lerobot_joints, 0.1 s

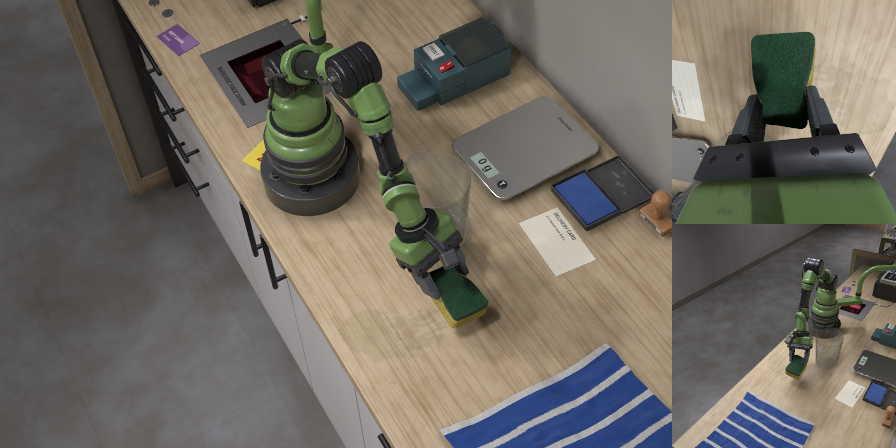R joints 39 48 111 112 10 58, 308 -219 90, 40 -16 -90, -53 -84 -9, 50. Camera 606 -1211 1542, -27 57 -78, 95 31 -10
{"j1.pos": 39.0, "j2.pos": 48.2, "j3.pos": 110.7, "j4.pos": 112.3, "j5.pos": 9.6, "j6.pos": 58.5, "grip.pos": 54}

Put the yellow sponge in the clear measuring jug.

{"j1.pos": 39.3, "j2.pos": 45.5, "j3.pos": 111.2, "j4.pos": 93.2, "j5.pos": 10.4, "j6.pos": 76.1, "grip.pos": 52}
